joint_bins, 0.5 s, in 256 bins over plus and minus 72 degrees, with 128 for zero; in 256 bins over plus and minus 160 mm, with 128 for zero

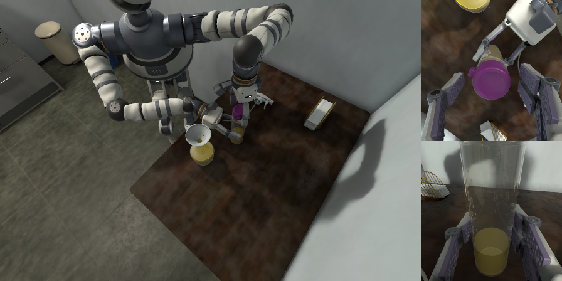R joints 85 -11 83 85 -14 42 84, 405 318 77, 55 82 -17, 83 -56 1, 50. L joints -36 120 -102 99 109 104 -43, 400 313 200, 1 0 -100, -99 -13 -1, 80. Torso joints 390. Camera 778 205 737, -46 0 -89, 10 99 -6

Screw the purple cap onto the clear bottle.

128 128 128 128 128 128 128 87 135 129 118 128 131 124 220 171 129
